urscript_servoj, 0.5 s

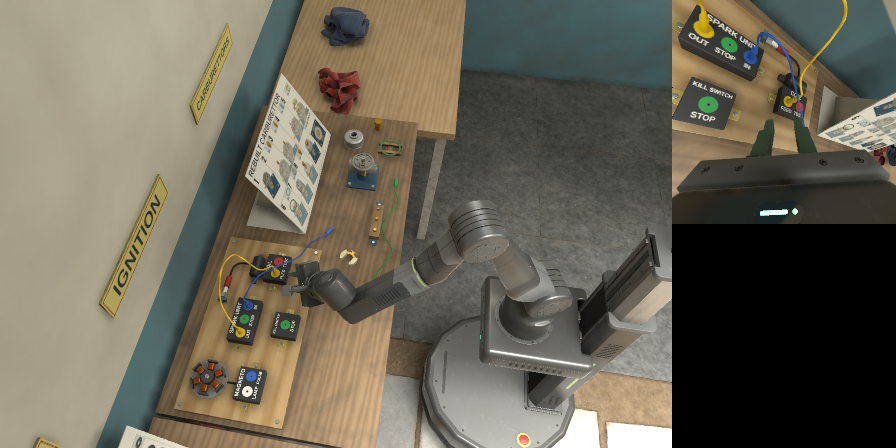R joints -21 42 84 -59 41 33, 711 59 132, 58 -37 -73, 28 -75 60, 28. Torso joints 411. Base. Camera 454 674 1420, 12 -53 -84, -98 -18 -3
servoj([-0.3637, 0.7283, 1.4676, -1.0216, 0.7193, 0.5754])
rq_move(190)
set_torso([0.411])
set_base([0.000, 0.000, 0.0000])

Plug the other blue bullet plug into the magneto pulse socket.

servoj([-0.3531, 0.7592, 1.4817, -1.1255, 0.9638, 0.4043])
set_base([0.000, 0.000, 0.0001])
